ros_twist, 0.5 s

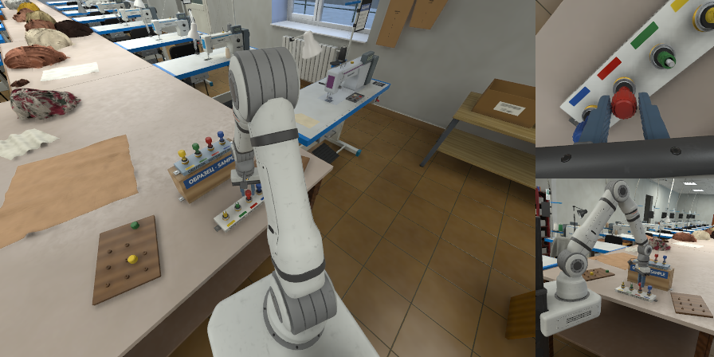R 504 -58 81, 0 0 -100, 35 94 0, 30. Base. Camera -5 113 730, 61 -32 -73, -46 -89 0

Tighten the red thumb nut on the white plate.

twist: {linear: {x: -0.002, y: 0.000, z: 0.001}, angular: {x: 0.00, y: 0.00, z: -0.39}}
gripper: {position: 0.016}
cmd_vel: {linear: {x: 0.000, y: 0.000}, angular: {z: 0.000}}
